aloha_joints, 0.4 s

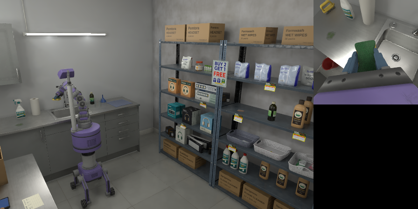R joints 18 4 -19 21 -103 -21 -67, 622 162 1193, 53 44 -73, 64 -77 1, 46. Torso joints 31. Base. Camera -2544 807 2003, 77 -57 -30, -60 -80 0
[0.321, 0.062, -0.333, 0.365, -1.800, -0.359, -1.166, 0.49, 0.031, 0.000, 0.000, 0.000]

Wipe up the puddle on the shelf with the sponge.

[0.435, 0.029, -0.274, 0.390, -1.896, -0.368, -1.176, 0.48, 0.030, 0.000, 0.000, 0.000]
